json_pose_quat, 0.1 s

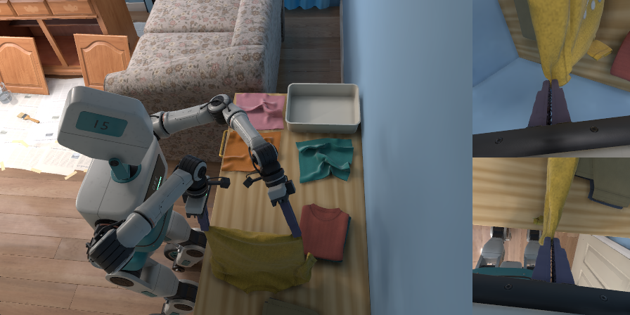R 337 -121 326, -1 -17 -99, 0 -99 17, 3. L 623 -116 323, 39 -59 -71, 0 77 -64, 3. Base. Camera 656 -701 1493, -18 58 -79, 98 14 -11
{"right": {"position": [0.337, -0.121, 0.326], "rotation": [0.085, 0.996, 0.000, -0.003], "gripper": 0.003}, "left": {"position": [0.623, -0.116, 0.323], "rotation": [0.188, -0.068, 0.921, -0.334], "gripper": 0.003}, "base": [0.000, 0.000, 0.000]}

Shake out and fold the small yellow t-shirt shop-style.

{"right": {"position": [0.337, -0.102, 0.311], "rotation": [0.081, 0.997, 0.000, -0.001], "gripper": 0.001}, "left": {"position": [0.623, -0.097, 0.308], "rotation": [0.181, -0.063, 0.927, -0.322], "gripper": 0.002}}
